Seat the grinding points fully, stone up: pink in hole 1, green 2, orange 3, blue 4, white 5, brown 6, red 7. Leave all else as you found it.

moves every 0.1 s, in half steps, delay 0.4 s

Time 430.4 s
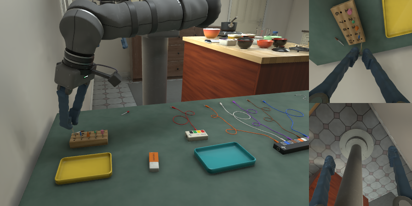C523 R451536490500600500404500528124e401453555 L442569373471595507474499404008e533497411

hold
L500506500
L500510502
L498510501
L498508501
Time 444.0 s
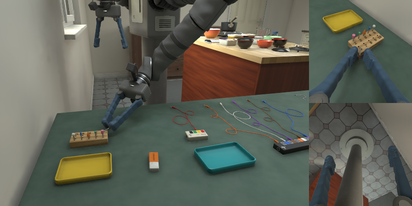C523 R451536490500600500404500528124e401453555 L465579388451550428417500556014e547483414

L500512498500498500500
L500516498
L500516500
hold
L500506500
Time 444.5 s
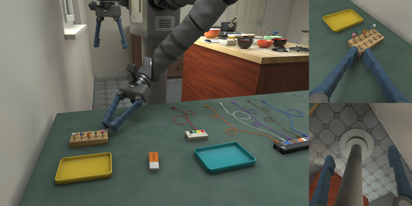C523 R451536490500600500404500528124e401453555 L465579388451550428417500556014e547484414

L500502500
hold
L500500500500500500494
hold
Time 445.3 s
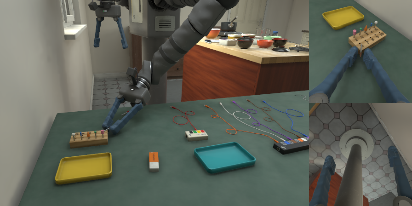C523 R451536490500600500404500528124e401453555 L465582388452550428417500555013e547486414

hold
hold
L500490500
L500480500502500499500
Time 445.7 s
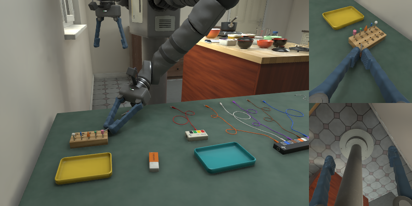C523 R451536490500600500404500528124e401453555 L465582388452550428417500555004e547486414

L499478498512498495500
L499486498525498492500
L498490493540496487500
L499492494553494484500
L497490495560492480500
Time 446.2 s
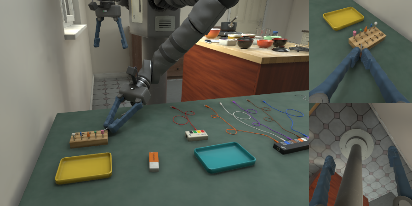C523 R451536490500600500404500528124e401453555 L465580387452550428417500555004e547485414

L497490495565492479500
L493488496563490478500
L493486496560490480500
L492486498557490479500
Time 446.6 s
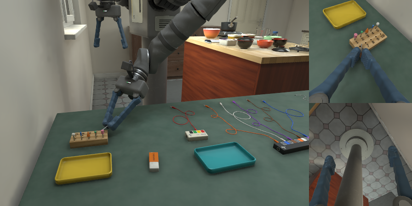C523 R451536490500600500404500528124e401453555 L465579386458566438415495553004e549475415

L492488498559488475500
L494490501560488473500
L495490503563488470500
L497490503561488469500
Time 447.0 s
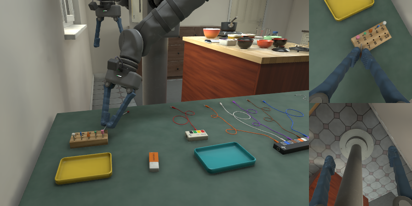C523 R451536490500600500404500528124e401453555 L464577385471588463411490544004e548467415

L497490503559488469500
L500492502551490469500
L498494501539492474500
L498498501523496481500
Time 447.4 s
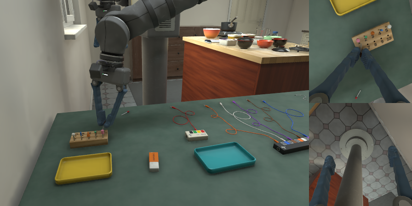C523 R451536490500600500404500528124e401453555 L463575384487599492406491534004e545477413

L498500501511498488500
hold
hold
hold
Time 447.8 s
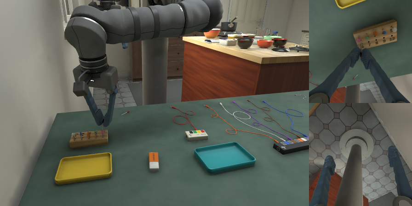C523 R451536490500600500404500528124e401453555 L463573384502597523403496526004e533502412

hold
L500506500500502500500
L502510500
L501510502
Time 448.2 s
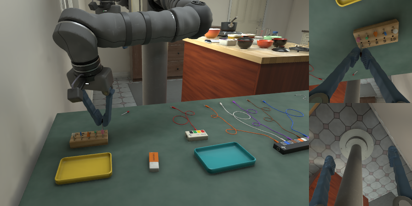C523 R451536490500600500404500528124e401453555 L463573384506596528403499525004e528505412

L501508502
hold
L500504502
hold
L501502502502500500500
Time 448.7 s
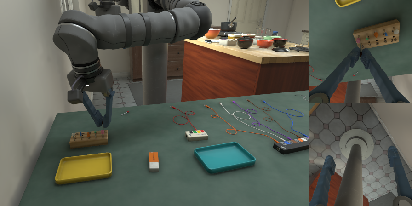C523 R451536490500600500404500528124e401453555 L463574384507596528403500526004e528505412

L500502500513500497500
L501502496524500495500
L497504495530502493500
L498504493529502492500
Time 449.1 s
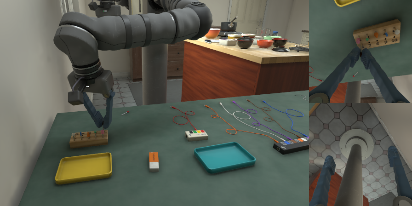C523 R451536490500600500404500528124e401453555 L463575384507596527403500526004e528506412

L499504498520502494500
L499506498511500496500
L500506500
L500506500500500498500
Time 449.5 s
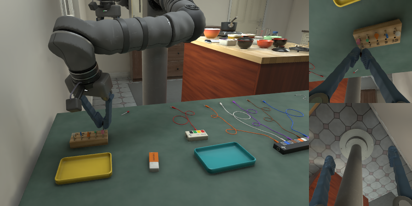C523 R451536490500600500404500528124e401453555 L463575384509592538403499526004e522508412

hold
hold
L502500500
L502496500496502501500
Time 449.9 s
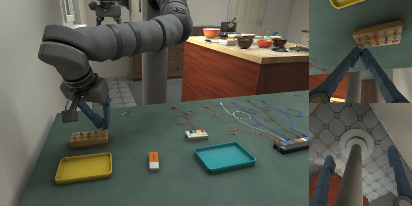C523 R451536490500600500404500528124e401453555 L463575383511588546403498526004e514509412

L503492503481510510500
L501490504465518516500
L501490504468518515500
hold
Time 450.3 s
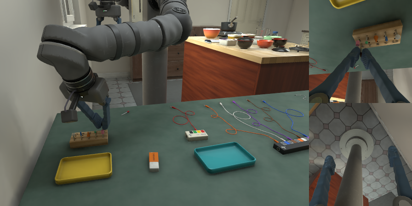C523 R451536490500600500404500528124e401453555 L463575383511588546403499526003e514509412

L498498500493504504500
hold
hold
hold
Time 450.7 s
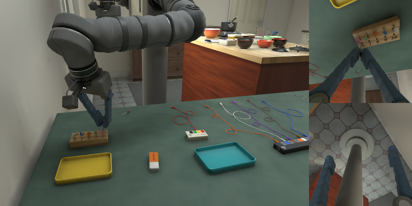C523 R451536490500600500404500528124e401453555 L463573384509594532406497533004e525507412

L500504502
L500508502
L500510502
L501508502
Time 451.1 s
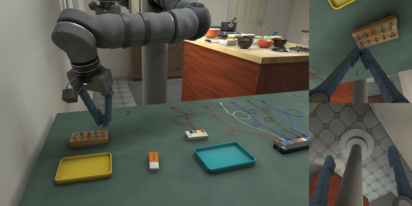C523 R451536490500600500404500528124e401453555 L463573384507596528406497535004e527506412

L501506502
L501504502
hold
L501502502502500500500
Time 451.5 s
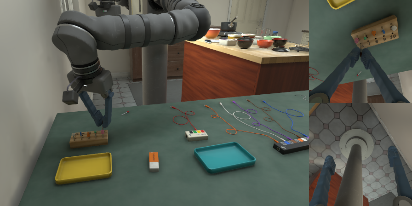C523 R451536490500600500404500528124e401453555 L463574384507596529406497535004e527506412

L500502500513500497500
L501502496524500495500
L498502493530500493500
L498502493530500493500
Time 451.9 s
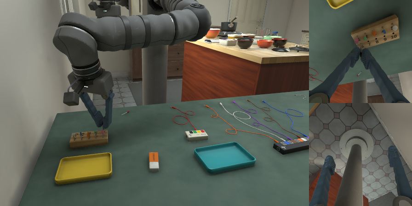C523 R451536490500600500404500528124e401453555 L463575385507596529406497535004e527507412

hold
L498500500511502496500
hold
L500500500
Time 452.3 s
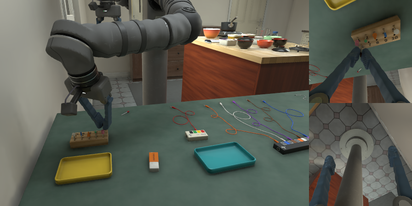C523 R451536490500600500404500528124e401453555 L463575384510591541406494534004e521509412

L500500500498500500500
hold
hold
hold
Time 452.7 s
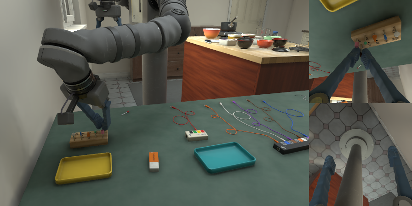C523 R451536490500600500404500528124e401453555 L463575384512587547406494534004e513510412

L500502498502500499500
L500504498504500499500
L499510498504500499500
L498514500
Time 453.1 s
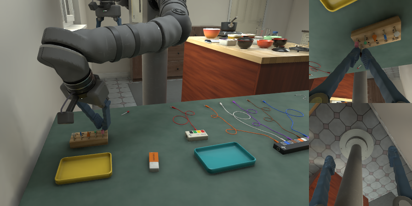C523 R451536490500600500404500528124e401453555 L463575384512588547406494534004e514510412

L500516500
L500514500
hold
L500504500500500500505
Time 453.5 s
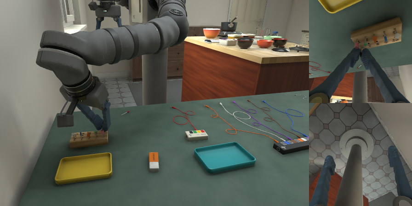C523 R451536490500600500404500528124e401453555 L463576383512587548406494534004e512510413

hold
hold
hold
hold
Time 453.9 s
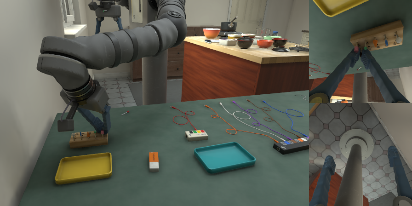C523 R451536490500600500404500528124e401453555 L463578383512587548406494534004e511512413

hold
L500490500
L500480502500498500500
L502474511497492497500
L507476522489482493534
L513490548479462485500
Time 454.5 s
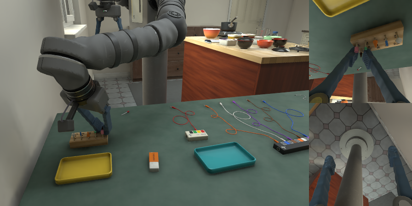C523 R451536490500600500404500528124e401453555 L463578383512587549406494534011e511512413

L518500572468442480500
L523512594460424476500
L523516608456412479500
L526518615455404483500
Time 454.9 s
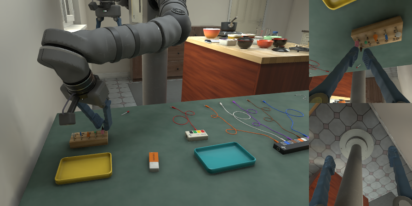C523 R451536490500600500404500528124e401453555 L463575385512588547405496531011e515510412

L527518620457402490500
L526516615460406497500
L524514606465412502500
L517510584474430504500
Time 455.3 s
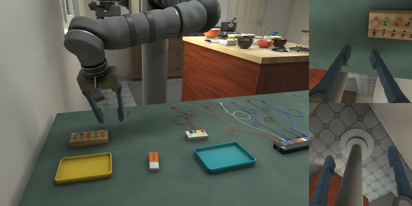C523 R451536490500600500404500528124e401453555 L466576396509594533401510498045e536498412

L511508558485450505500
L505504532
L503502515498488501500
L501500504
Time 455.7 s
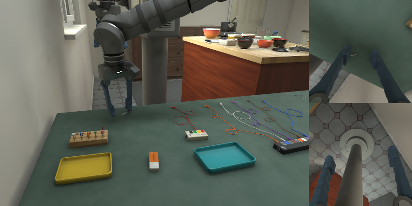C523 R451536490500600500404500528124e401453555 L471579417503600507421507439045e545478413

hold
hold
L500508500
L500516500
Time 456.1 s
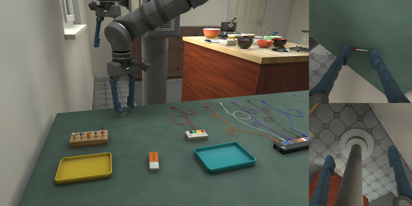C523 R451536490500600500404500528124e401453555 L472580424500600500436500423045e545475413

L500522500
L500524500
L499520498
L499516498
hold
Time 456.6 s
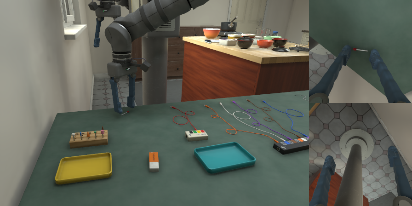C523 R451536490500600500404500528124e401453555 L472581424500600500437500423045e545476413

hold
L500504500500500500490
hold
hold
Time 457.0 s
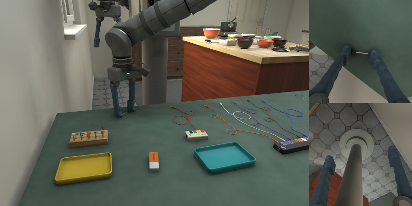C523 R451536490500600500404500528124e401453555 L472584424500600501437500423045e545479413

hold
hold
L500504500500500500496
hold
hold
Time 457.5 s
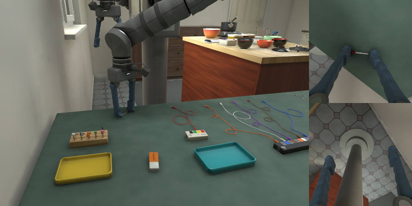C523 R451536490500600500404500528124e401453555 L472585424500600500437500423045e545479413

L500490500
L500474500
L498454491500502500500
L495446478500506500500
L487458443500514502500
L479476409498524501500
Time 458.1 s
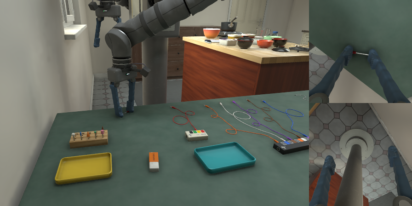C523 R451536490500600500404500528124e401453555 L472585424500600500437500423037e545479413

L472490376497532503500
L466496358495538503500
L468500359495536505500
L473500374495532503500
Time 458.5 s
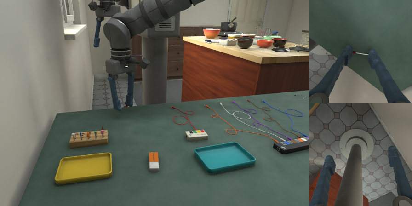C523 R451536490500600500404500528124e401453555 L471577421499600500434500425037e546473414

L480504411495522503500
L488506446496514501500
L494506474
hold
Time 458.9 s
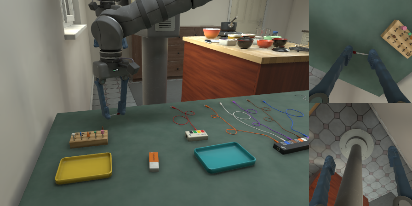C523 R451536490500600500404500528124e401453555 L466576399498600499421498439037e544480413

hold
hold
hold
L500508500
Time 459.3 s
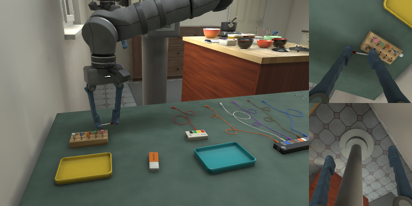C523 R451536490500600500404500528124e401453555 L464576387496600498415496448037e542486412

L500514500500502500500
L500516500
L498514500
hold
L500506500
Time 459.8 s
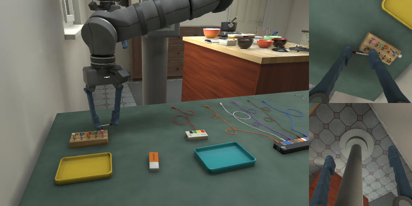C523 R451536490500600500404500528124e401453555 L464577386496600498415496448037e542487412

hold
L500502500500500500510
L500500500500500500508
hold
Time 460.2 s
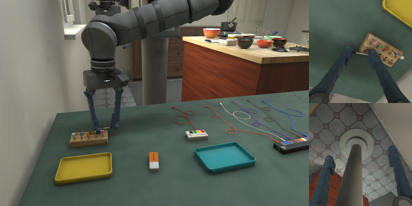C523 R451536490500600500404500528124e401453555 L463579386496600498414496449037e542489412

L500500500
hold
hold
hold
hold
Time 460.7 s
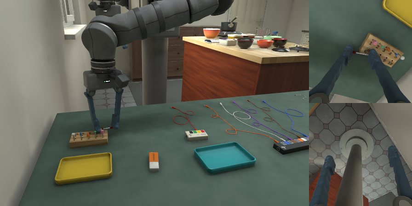C523 R451536490500600500404500528124e401453555 L463579386496600498414496449039e542489412

L500488500
L500478500
L500470500497508503500
L502472500494518507500
L504480501488536514500
L503490503481554518469e526418510
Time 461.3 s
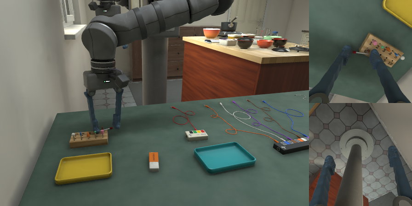C523 R451536490500600500404500528124e401453555 L464579387496600498414496449045e542489412

L505496503474570523500
L503498503468580523500
L505498503461582524500
L505498503456584522500
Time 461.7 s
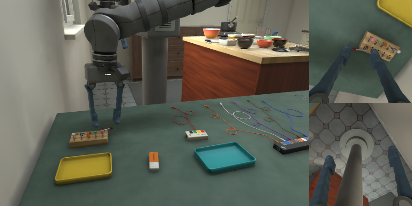C523 R451536490500600500404500528124e401453555 L464575386493600495410491457045e544482413

L507498504450582519500
L507498506449580516500
L504498507445576514500
L504498507444572511500
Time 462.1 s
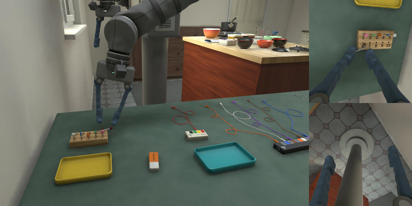C523 R451536490500600500404500528124e401453555 L464574387476596484403476501014e548467415

L504498507442566509500
L503500505443560507500
L501510506453546505500
L499522504467532502500
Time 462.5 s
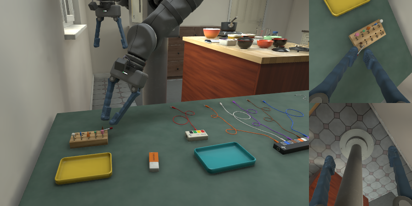C523 R451536490500600500404500528124e401453555 L466574387457586473418475551014e553461419

L499530504
L498530500492508500500
L498522500
Le504514501
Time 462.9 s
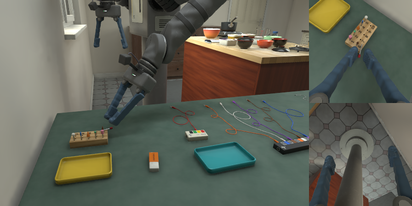C523 R451536490500600500404500528124e401453555 L467574388443574465442493581014e561466422

hold
hold
hold
hold
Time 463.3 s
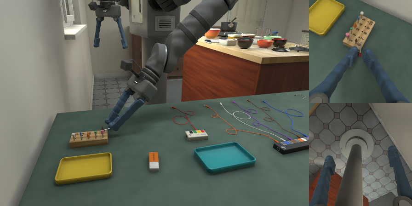C523 R451536490500600500404500528124e401453555 L466579388440571464449500586014e561471421

L500506498500498500500
L500512498500496500500
L500516500
L500514500
L502512500
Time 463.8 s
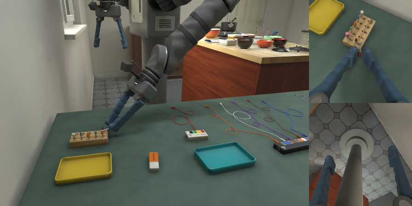C523 R451536490500600500404500528124e401453555 L466580388439571464449500586014e562472422

hold
hold
hold
hold
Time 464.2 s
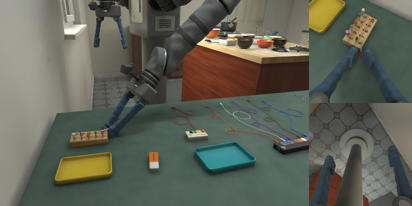C523 R451536490500600500404500528124e401453555 L466582388440571463447500585014e561474421

L500500500500500500493
hold
hold
hold
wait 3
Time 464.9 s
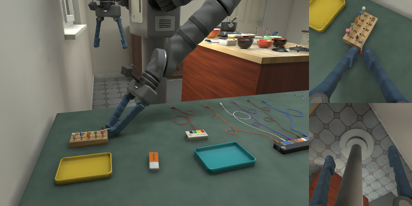C523 R451536490500600500404500528124e401453555 L466583388440571463447500585014e561474421

hold
L500486500
L500470500
L500442500
L498422500502496500500
L496420499509488504500
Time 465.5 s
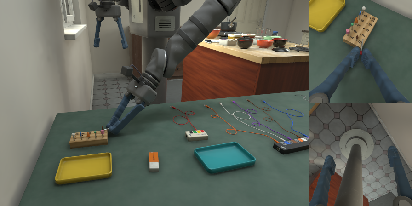C523 R451536490500600500404500528124e401453555 L466582388440571463447500585005e561474421

L494434499518478511500
L493460494531462518500
L492480492542450522500
L490494491550442524500
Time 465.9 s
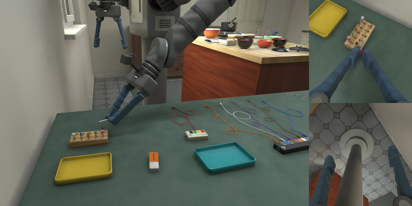C523 R451536490500600500404500528124e401453555 L466575388440571463447500584005e563469423

L490498491551436527500
L488500491551434527500
L488500491551434527500e501522496
L488502491549434526500
